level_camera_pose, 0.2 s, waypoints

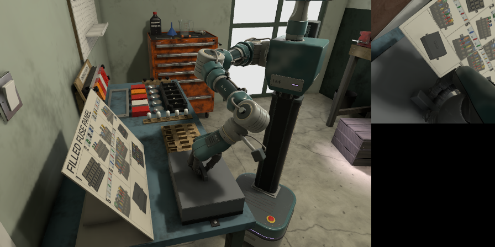R 49 471 530, -11 96 26, -97 -4 -26, 9, tips 15 33 125, 23 57 125, 5 57 125, -10 43 56, -22 42 51. Camera 556, 0 51 86, 100 0 0
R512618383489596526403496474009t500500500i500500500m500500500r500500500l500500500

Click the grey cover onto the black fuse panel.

R512620383489596527403496474000t502518493i499494498m500492496l501499501
